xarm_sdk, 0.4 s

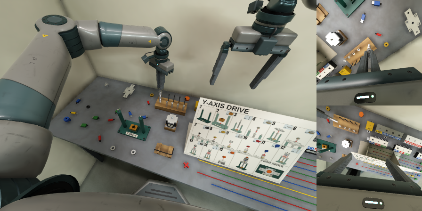R 498 -201 1129, 0 0 -100, 0 -100 0, 128. L 650 77 944, 0 0 -100, 63 78 0, 9. Base. Head 9 50. Camera 132 11 1398, 63 10 -77, 15 -99 0
right.set_servo_cartesian([498.0, -200.9, 1128.6, -179.9, 0.1, 0.0])
right.set_gripper_position(850)
left.set_servo_cartesian([649.9, 76.7, 943.9, -180.0, -0.2, 141.0])
left.set_gripper_position(59)
base.move(0.0, 0.0, 0.0)
head.move(8.7, 50.0)

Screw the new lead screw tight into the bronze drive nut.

right.set_servo_cartesian([497.9, -200.7, 1128.6, -180.0, 0.1, 0.0])
left.set_servo_cartesian([649.8, 78.2, 956.9, -179.9, -0.1, 141.0])
left.set_gripper_position(0)
head.move(8.7, 49.8)
